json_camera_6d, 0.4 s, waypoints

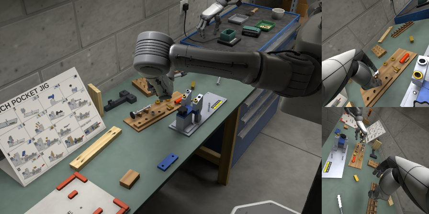R 240 -363 1656, 1 80 59, -93 23 -30, 51, tips 13 17 134, 25 85 136, 7 85 135, -11 44 71. L -6 -47 1466, 6 75 66, 41 58 -70, 14, tips 15 -30 134, 16 -72 136, 7 -47 80, -11 -43 71. Base. Camera 1806, 0 -81 -59
{"right": {"position": [0.240, -0.363, 1.656], "rotation": [0.372, 0.550, -0.748, -0.928, 0.226, -0.295], "gripper": 0.051, "thumb": [0.013, 0.017, 0.134], "index": [0.025, 0.085, 0.136], "middle": [0.007, 0.085, 0.135], "ring": [-0.011, 0.044, 0.071]}, "left": {"position": [-0.006, -0.047, 1.466], "rotation": [0.908, -0.317, 0.275, 0.415, 0.577, -0.703], "gripper": 0.014, "thumb": [0.015, -0.030, 0.134], "index": [0.016, -0.072, 0.136], "middle": [0.007, -0.047, 0.080], "ring": [-0.011, -0.043, 0.071]}, "base": [0.000, 0.000, 0.000]}

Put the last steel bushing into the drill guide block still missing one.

{"right": {"position": [0.240, -0.364, 1.656], "rotation": [0.372, 0.550, -0.748, -0.928, 0.226, -0.295], "gripper": 0.051, "thumb": [0.013, 0.016, 0.134], "index": [0.025, 0.085, 0.136], "middle": [0.007, 0.085, 0.135], "ring": [-0.011, 0.044, 0.071]}, "left": {"position": [-0.036, 0.014, 1.511], "rotation": [0.896, -0.266, 0.356, 0.444, 0.528, -0.724], "gripper": 0.014, "thumb": [0.015, -0.030, 0.134], "index": [0.016, -0.072, 0.136], "middle": [0.007, -0.047, 0.079], "ring": [-0.011, -0.043, 0.071]}, "base": [0.000, 0.000, 0.000]}
